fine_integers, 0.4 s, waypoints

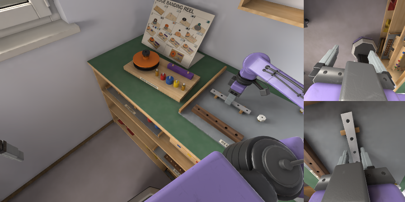R 287 -591 837, 0 0 -100, 24 -97 0, 39. L 428 276 950, 0 0 -100, 0 -100 0, 94. Base. Head -31 52. Camera 114 -39 1382, 52 -32 -79, -52 -85 0
28748,-59117,83694,-31159,-3765,28,3900,42832,27602,94983,-31412,5,-5,9400,0,0,0,-5466,9110

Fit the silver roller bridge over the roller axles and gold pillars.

28686,-59176,83150,-31169,-3764,10,0,42782,27579,94992,-31413,7,-15,9400,-1,0,-7,-5490,9105
